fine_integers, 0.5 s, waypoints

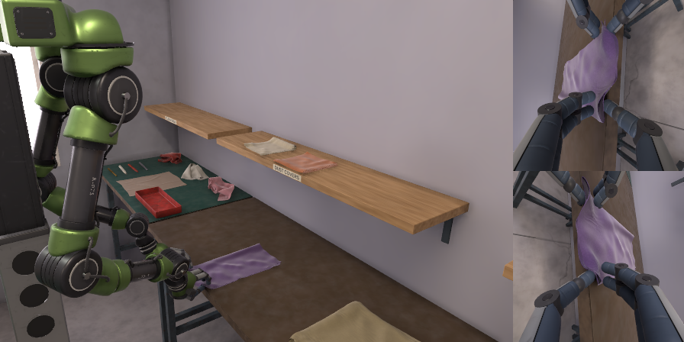R 361 -62 803, 77 39 -50, 54 -1 84, 9, tips 0 -14 145, 12 13 147, -12 13 147. L 358 62 803, 77 -40 -50, -55 0 -84, 9, tips 0 14 146, 12 -13 147, -12 -13 147. Base. Camera -128 -1114 1607, 52 78 -33, 83 -56 0
36100,-6206,80331,15093,18770,12733,930,0,-1356,14536,1151,1265,14678,-1152,1303,14662,35813,6212,80265,-15061,18915,-12673,949,0,1366,14557,1152,-1272,14678,-1152,-1313,14656,0,0,0

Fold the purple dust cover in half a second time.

36031,-6191,80211,15094,18775,12726,30,0,-426,14548,1152,251,14696,-1151,347,14679,35739,6273,80179,-15074,18915,-12672,51,0,404,14575,1151,-266,14699,-1151,-373,14680,-18,7,0
